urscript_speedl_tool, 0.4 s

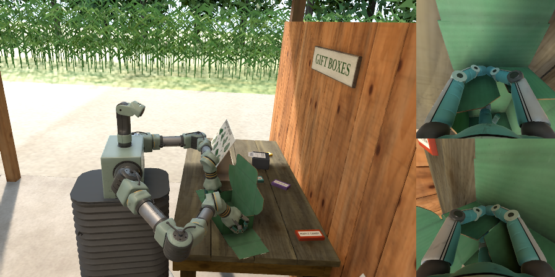R 209 884 1167, 63 73 28, -78 60 20, 0, tips 0 -6 145, 5 2 145, -10 2 146. L 78 886 1368, 17 99 -3, 60 -8 79, 1, tips 0 9 146, 7 -1 146, -8 -6 146. Base. Camera 904, 2 36 93, 100 -5 0

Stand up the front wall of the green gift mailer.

speedl(in_tool([0.000, 0.000, 0.000, 0.00, 0.00, 0.00]), a=5) # right
rq_move(210) # right
set_thumb([0.000, 0.000, 0.000]) # right
set_index([0.000, 0.000, 0.000]) # right
set_middle([0.000, 0.000, 0.000]) # right
speedl(in_tool([-0.008, 0.003, -0.034, -0.01, 0.01, 0.05]), a=5) # left
rq_move(213) # left
set_thumb([0.000, 0.037, 0.001]) # left
set_index([0.033, -0.020, 0.002]) # left
set_middle([-0.034, -0.017, 0.000]) # left
set_base([0.000, 0.000, 0.000])
